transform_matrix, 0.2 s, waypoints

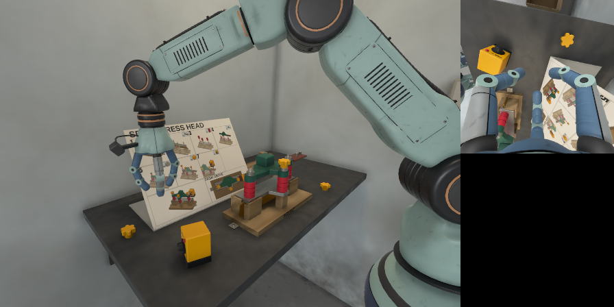R 533 137 154, -1 0 -100, 79 -62 0, 46, tips 0 -31 147, 27 15 146, -27 16 146. Base. Camera 140 510 391, 44 -85 -29, -89 -46 1
matrix: 0.619 0.785 -0.009 0.533 0.785 -0.619 -0.004 0.137 -0.009 -0.004 -1.000 0.154; gripper: 0.046; thumb: 0.000 -0.031 0.147; index: 0.027 0.015 0.146; middle: -0.027 0.016 0.146
base: 0.000 0.000 0.000

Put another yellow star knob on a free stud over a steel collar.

matrix: 0.595 0.804 -0.009 0.537 0.804 -0.595 -0.005 0.139 -0.009 -0.004 -1.000 0.151; thumb: 0.000 -0.031 0.146
